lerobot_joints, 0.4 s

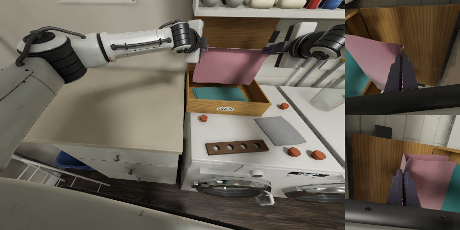R joints 113 45 -119 78 55 -26 -31, 775 -300 278, 91 9 -40, -40 -5 -92, 3. L joints 96 16 -93 75 40 -41 -17, 749 -27 281, 86 -35 -36, 40 4 91, 3. Torso joints 366. Base. Camera 146 14 481, 64 12 -76, 18 -98 0
{"right_j1.pos": 112.8, "right_j2.pos": 44.7, "right_j3.pos": -119.3, "right_j4.pos": 78.4, "right_j5.pos": 55.5, "right_j6.pos": -26.1, "right_j7.pos": -31.0, "right_grip.pos": 2, "left_j1.pos": 96.0, "left_j2.pos": 16.1, "left_j3.pos": -92.7, "left_j4.pos": 74.5, "left_j5.pos": 40.0, "left_j6.pos": -41.4, "left_j7.pos": -16.5, "left_grip.pos": 2, "t1.pos": 365.6, "forward.pos": 0.0, "left.pos": 0.0, "turn_left.pos": 0.0}

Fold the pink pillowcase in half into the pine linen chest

{"right_j1.pos": 101.9, "right_j2.pos": 34.7, "right_j3.pos": -116.7, "right_j4.pos": 59.3, "right_j5.pos": 51.4, "right_j6.pos": -16.2, "right_j7.pos": -28.5, "right_grip.pos": 5, "left_j1.pos": 90.6, "left_j2.pos": 9.3, "left_j3.pos": -94.3, "left_j4.pos": 55.4, "left_j5.pos": 36.3, "left_j6.pos": -28.0, "left_j7.pos": -19.8, "left_grip.pos": 5, "t1.pos": 366.3, "forward.pos": 0.0, "left.pos": 0.1, "turn_left.pos": 0.0}
